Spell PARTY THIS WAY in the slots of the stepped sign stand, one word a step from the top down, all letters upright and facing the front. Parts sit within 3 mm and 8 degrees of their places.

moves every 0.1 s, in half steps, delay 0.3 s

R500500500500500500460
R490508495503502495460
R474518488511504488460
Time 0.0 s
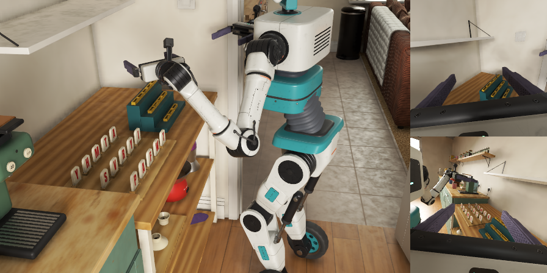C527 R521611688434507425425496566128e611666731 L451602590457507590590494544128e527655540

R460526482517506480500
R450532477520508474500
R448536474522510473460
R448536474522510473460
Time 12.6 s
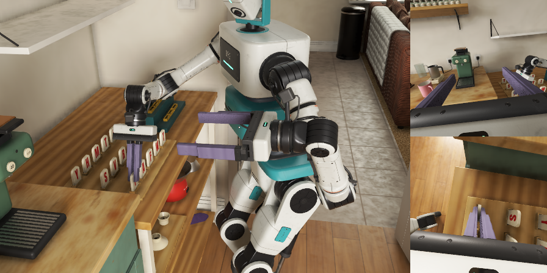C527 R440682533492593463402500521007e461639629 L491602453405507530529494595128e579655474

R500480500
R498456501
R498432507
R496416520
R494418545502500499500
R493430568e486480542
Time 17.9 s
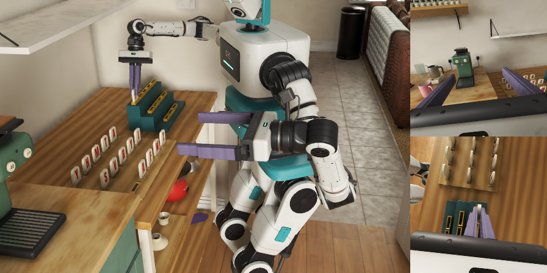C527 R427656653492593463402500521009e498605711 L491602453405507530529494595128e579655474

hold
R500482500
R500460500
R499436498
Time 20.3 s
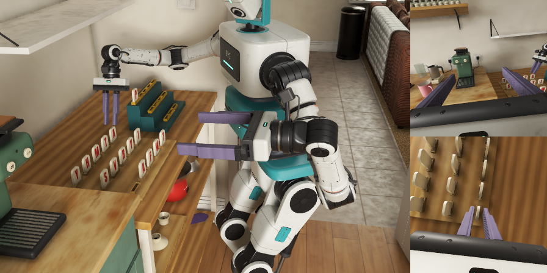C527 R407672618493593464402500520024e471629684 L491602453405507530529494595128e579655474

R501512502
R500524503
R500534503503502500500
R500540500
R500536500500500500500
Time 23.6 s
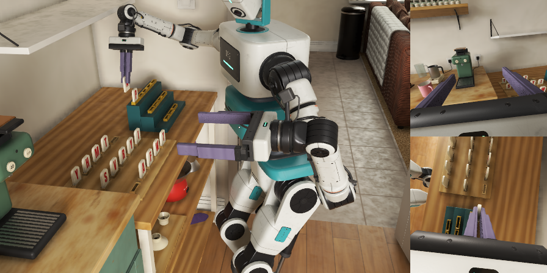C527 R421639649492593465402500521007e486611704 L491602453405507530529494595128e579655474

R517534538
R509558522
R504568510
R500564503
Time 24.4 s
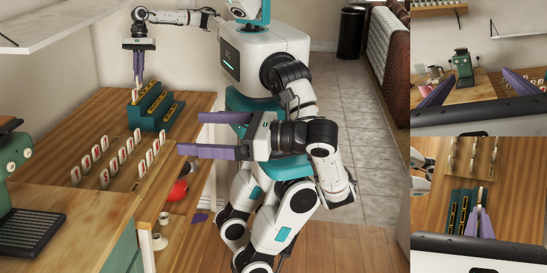C527 R430648667493593465402500521007e505596714 L491602453405507530529494595128e579655474

R500500500
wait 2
R500504500
R499510498
R500512497
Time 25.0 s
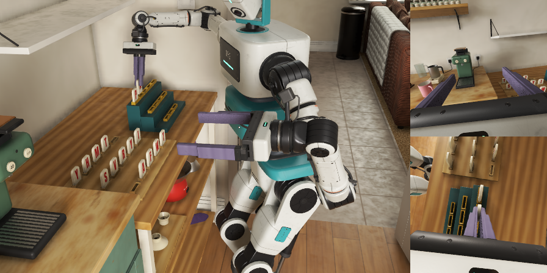C527 R430651667493593465402500521007e506595714 L491602453405507530529494595128e579655474

R502512499
R500510500
R498510501
R500512500
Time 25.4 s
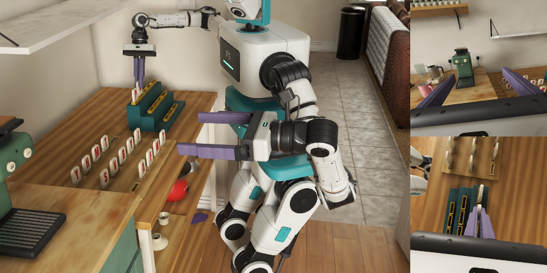C527 R430653667493593465402500521007e506595714 L491602453405507530529494595128e579655474

R500512500
R500510500
R500506500
hold
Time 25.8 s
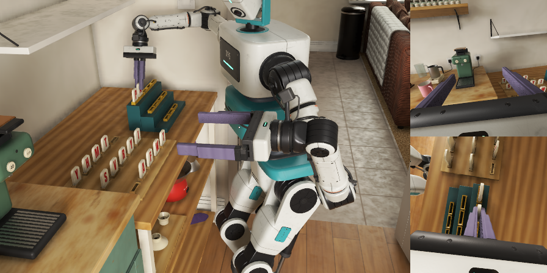C527 R430656667493593465402500521007e506595714 L491602453405507530529494595128e579655474

hold
R500504500500500500517
hold
hold
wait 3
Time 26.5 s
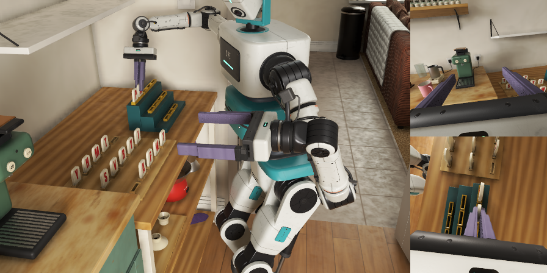C527 R430657667492593465402500521007e506595714 L491602453405507530529494595128e579655474

R500498500
hold
hold
hold
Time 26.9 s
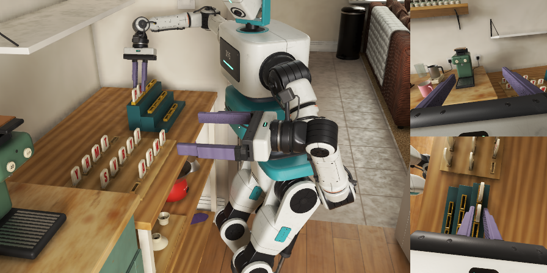C527 R430657667493594465402500521024e506595714 L491602453405507530529494595128e579655474

R500480500
R500458500
R500432500
R499414496
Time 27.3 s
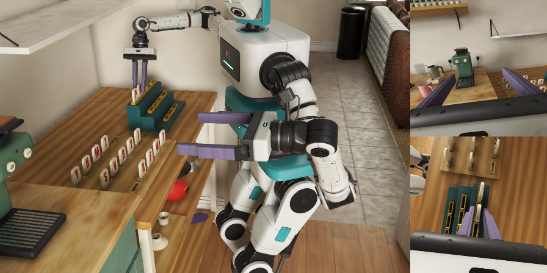C527 R430657667493593465402500521024e506595714 L491602453405507530529494595128e579655474

R500418484
R499434469
R496460447
R495484427
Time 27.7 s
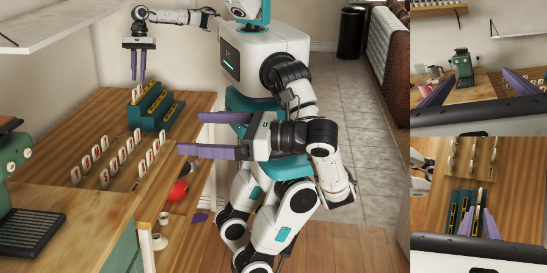C527 R430643667492593465402500521024e504597714 L491602453405507530529494595128e579655474

R493508410
R492526403
R494536402
R495540403
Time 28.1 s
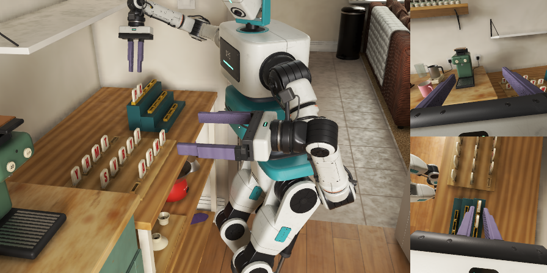C527 R429633656492593465402500521024e493606709 L491602453405507530529494595128e579655474

R495540403
R493540405
R493542405
R493540405
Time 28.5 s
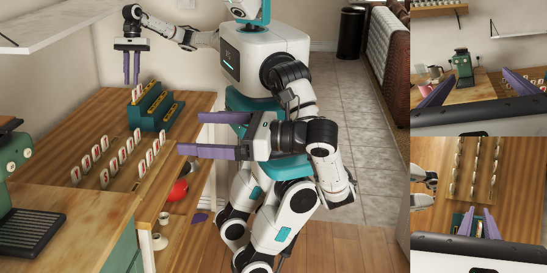C527 R428640635493594466402500521024e482615700 L491602453405507530529494595128e579655474

R495540406
R495540406
R493542405498500501500
R493542405
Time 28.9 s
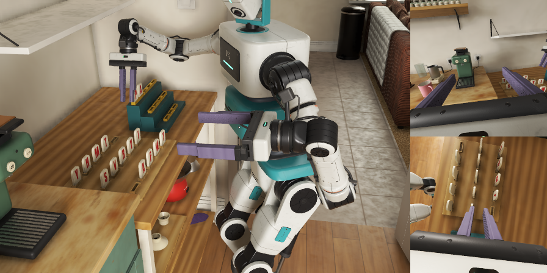C527 R426649614493594466402500521024e472622689 L491602453405507530529494595128e579655474

R495544406
R494548412
R496550429
R498546449
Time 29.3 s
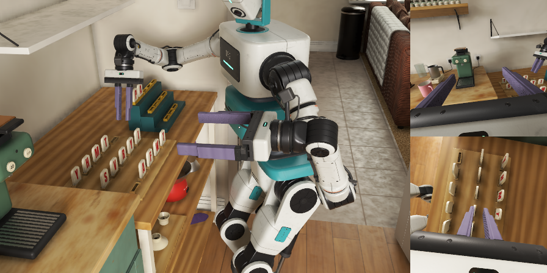C527 R425659593493594465402500521024e464628674 L491602453405507530529494595128e579655474

R499534472
R498520491
R500510500
hold
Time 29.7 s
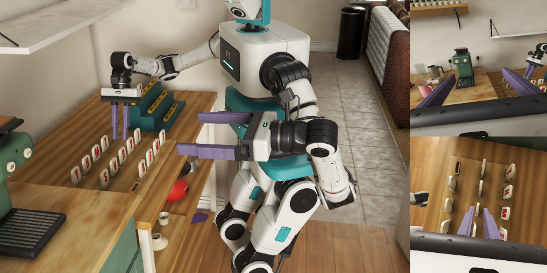C527 R424669577493594466402500521024e461633662 L491602453405507530529494595128e579655474

hold
hold
R500510500
R500524500
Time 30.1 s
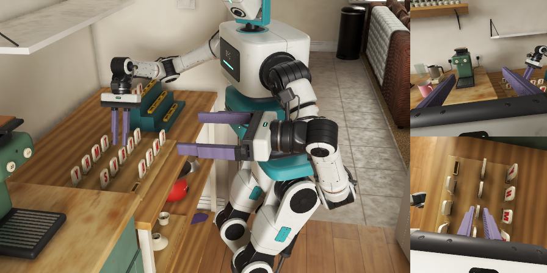C527 R424672576492593465402500521024e462634662 L491602453405507530529494595128e579655474

R500536500
R500538500
R500534500
R500526500
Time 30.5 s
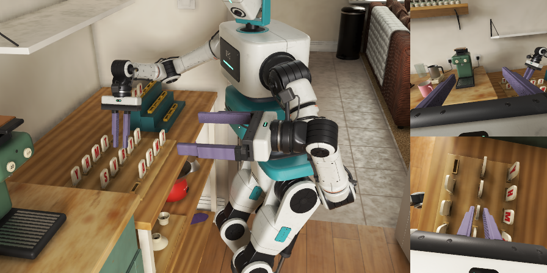C527 R424675576492593465402500521024e462635662 L491602453405507530529494595128e579655474

R500514500
hold
hold
R500500500500500500476
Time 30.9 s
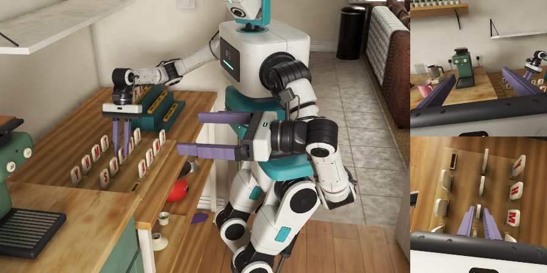C527 R424682575492593465402500521024e464638663 L491602453405507530529494595128e579655474

hold
hold
hold
hold
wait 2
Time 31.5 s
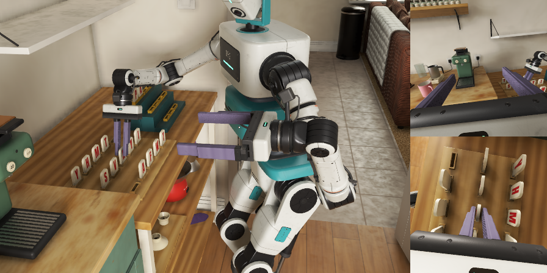C527 R424682576492593465402500521009e464638663 L491602453405507530529494595128e579655474

hold
R500478500
R501454502e492490497
R502430514
R502414530
R503414555
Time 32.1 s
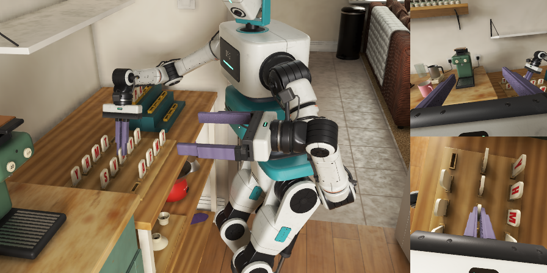C527 R424681575492593465402500521007e464637663 L491602453405507530529494595128e579655474

R505426575
R507442590
R508454597
R509462601
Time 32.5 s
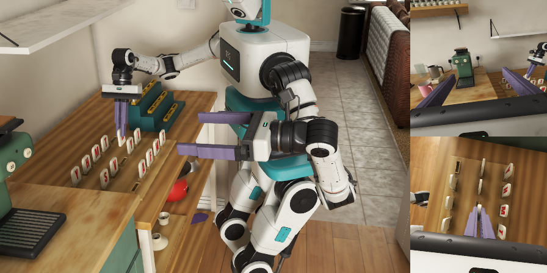C527 R424664582492593465402499521007e462631667 L491602453405507530529494595128e579655474

R508466603
R508466603
R507466605
R509466604
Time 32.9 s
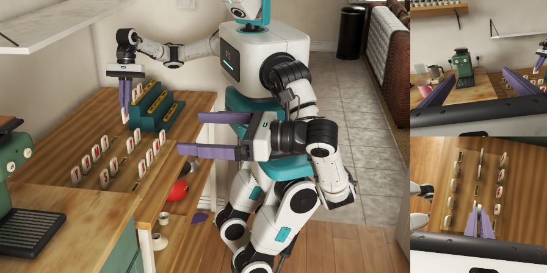C527 R426652603492593465402499521007e468625682 L491602453405507530529494595128e579655474

R508466603
R508466603
R506466604
R509466604
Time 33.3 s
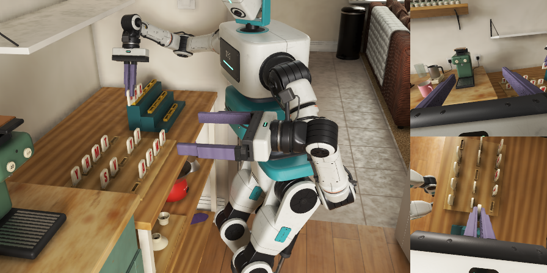C527 R428645626492593465402500521007e479618698 L491602453405507530529494595128e579655474

R509468604
R507470605
R509476604
R508492597502498499500
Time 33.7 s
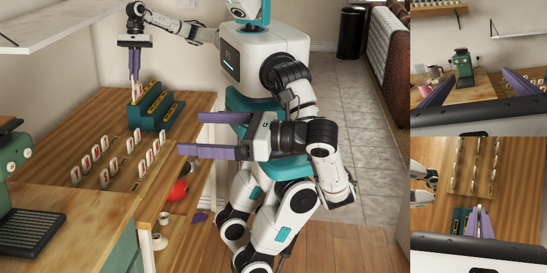C527 R430637649492593465402500521007e492608708 L491602453405507530529494595128e579655474

R507510587
R503538564500500500500
R503560540
R503572519
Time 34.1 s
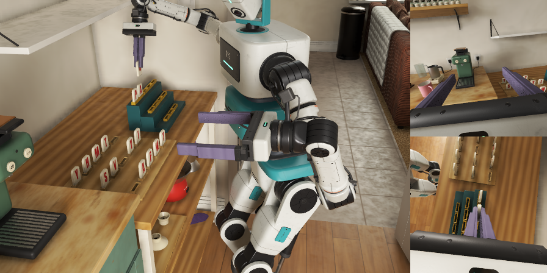C527 R431632671493593465402500520007e504597713 L491602453405507530529494595128e579655474

R500572506
R500552500
R500528500
R500510500
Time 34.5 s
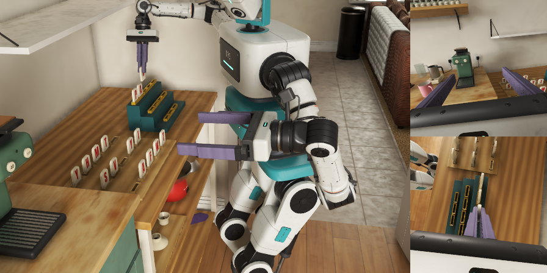C527 R432644681493593464402500520007e511589715 L491602453405507530529494595128e579655474

hold
hold
hold
hold
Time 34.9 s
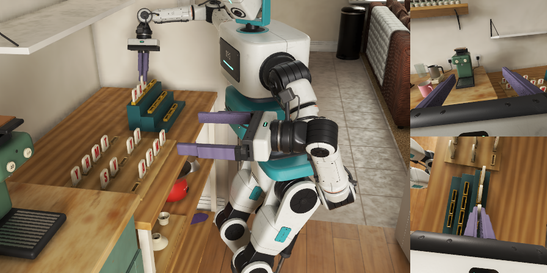C527 R432651681493593465402500520007e512588715 L491602453405507530529494595128e579655474

R502504499
R504508499
R504510499502502499500
R502512499
R500512500500500500500
R500512500
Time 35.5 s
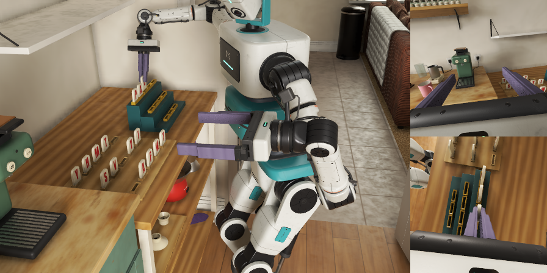C527 R432652681493593465402500520007e512588715 L491602453405507530529494595128e579655474

R500512500
R500512500
R500510500
hold
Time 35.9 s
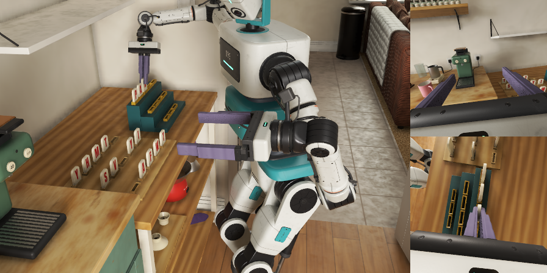C527 R433655681493593465402500521007e512588715 L491602453405507530529494595128e579655474

hold
hold
hold
R500502500500500500517
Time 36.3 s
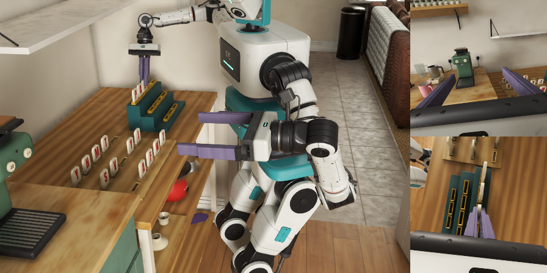C527 R433656681493594465402500521007e512588715 L491602453405507530529494595128e579655474

hold
hold
hold
hold
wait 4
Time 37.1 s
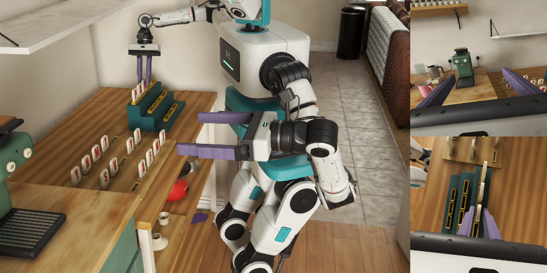C527 R433657681493594465402500521024e512588715 L491602453405507530529494595128e579655474

hold
hold
R500480500
R500458500
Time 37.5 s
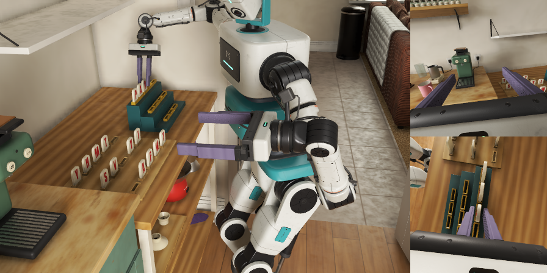C527 R433657681493593465402500521024e512588715 L491602453405507530529494595128e579655474

R497432497
R498418491
R493426477
R484448458
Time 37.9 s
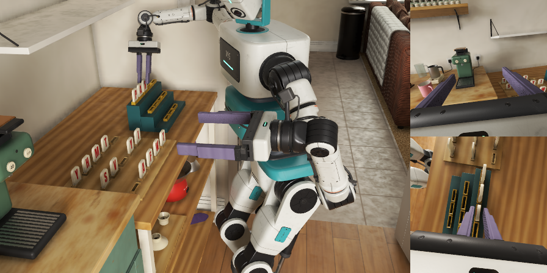C527 R433652681493593465402500521024e512588715 L491602453405507530529494595128e579655474

R476478436
R470500417
R466520407
R465532406
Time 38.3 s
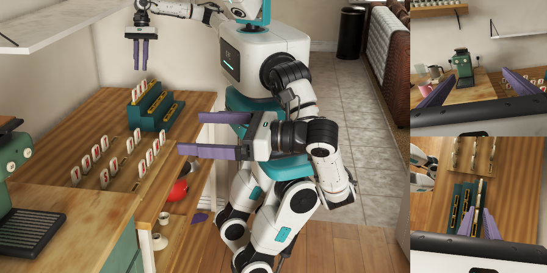C527 R431637676492594465402500521024e507594714 L491602453405507530529494595128e579655474

R468540406
R468542406
R466542407498500501500
R466540407
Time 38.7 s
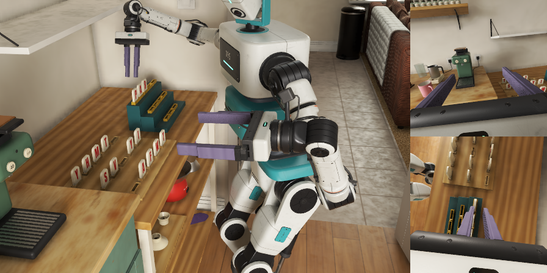C527 R424640657493594465402500521024e490611707 L491602453405507530529494595128e579655474

R468540409497500500500
R468540409
R468542409498500501500
R468542409
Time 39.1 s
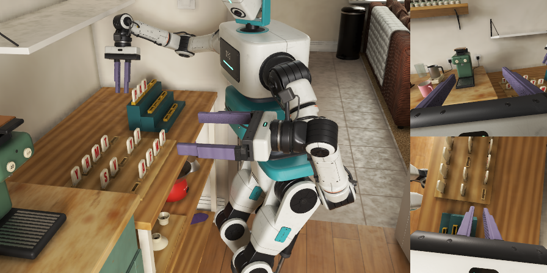C527 R417649636493593465402500521024e478620696 L491602453405507530529494595128e579655474

R469546410
R470548414
R475550429
R481546448
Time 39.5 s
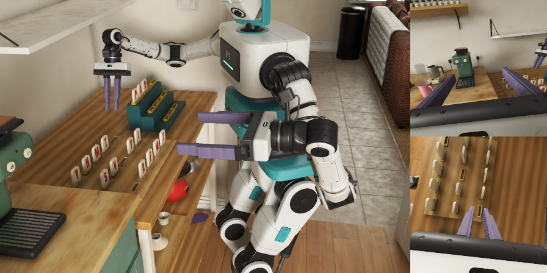C527 R409658616493593464402501521024e468626682 L491602453405507530529494595128e579655474

R489534472
R496522493
R500510500498500501500
hold
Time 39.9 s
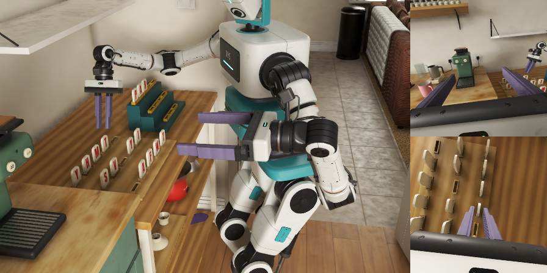C527 R404669600493593464402501521024e463630670 L491602453405507530529494595128e579655474

hold
hold
R498512501
R498526501
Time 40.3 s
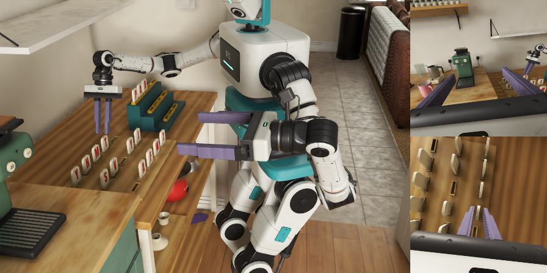C527 R404672599493593464402500521024e463632670 L491602453405507530529494595128e579655474

R500536500
R500538500
R500534500
R500526500
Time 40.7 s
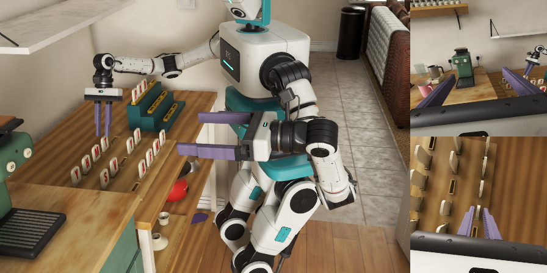C527 R403676599493593464402500521024e464633670 L491602453405507530529494595128e579655474

R500514500
hold
hold
R500500500498500501476
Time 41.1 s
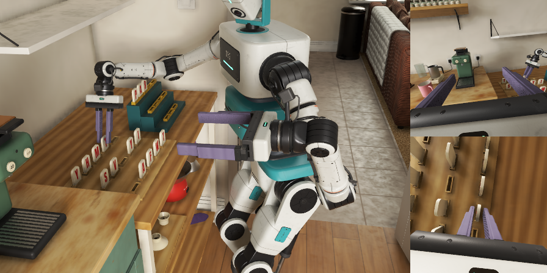C527 R403682599493593464402500521024e465635670 L491602453405507530529494595128e579655474

hold
R500500500500500500500
hold
hold
hold
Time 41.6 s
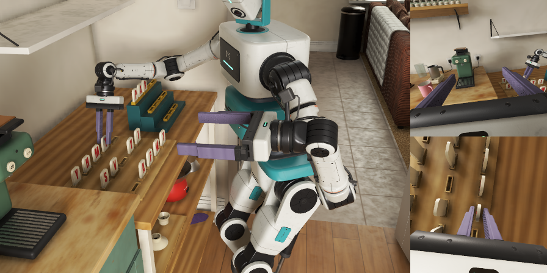C527 R403683599492593463402500521024e466635671 L491602453405507530529494595128e579655474

hold
hold
R500480500
R500456503
R503432513
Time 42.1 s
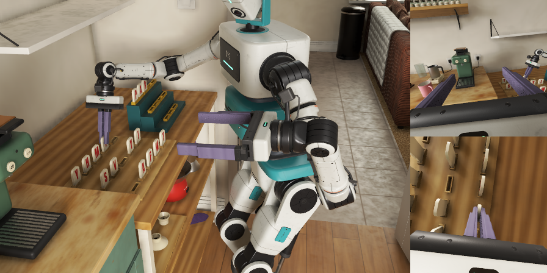C527 R403682599492593463402500521007e466635670 L491602453405507530529494595128e579655474

R510416526
R517416546
R521426567
R526438581
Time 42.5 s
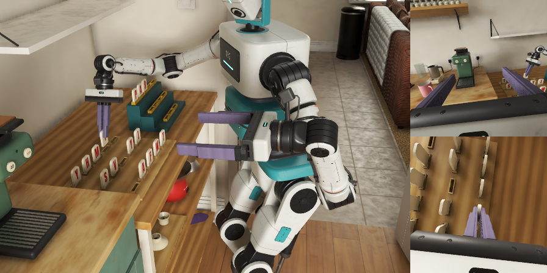C527 R404674600492593463402500521007e464632671 L491602453405507530529494595128e579655474

R530450588
R532460591
R532464594
R533466596
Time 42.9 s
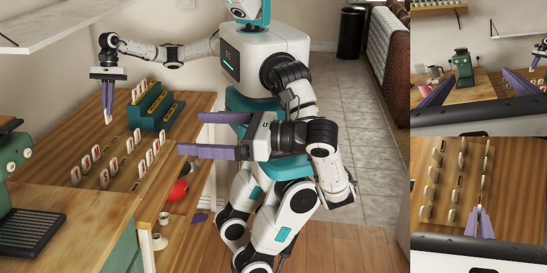C527 R408657614492593463402499521007e467625682 L491602453405507530529494595128e579655474

R533464596e549472553
R531464596
R531466596
R532466594
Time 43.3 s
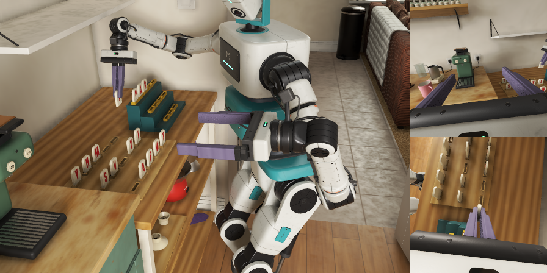C527 R415649635492593463402500521007e478619696 L491602453405507530529494595128e579655474

R532464594
R531464596
R531466596
R533470596
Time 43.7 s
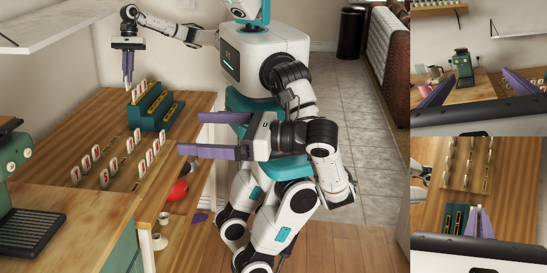C527 R422641655492593463402500521007e490611707 L491602453405507530529494595128e579655474

R533476596
R530494588
R525514577
R519540555
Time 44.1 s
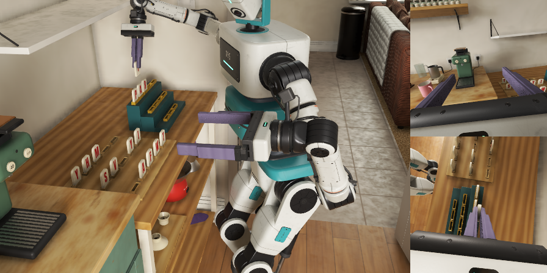C527 R429633677492593463402500520007e504597714 L491602453405507530529494595128e579655474

R511562533
R505572514
R501570504
R500548500
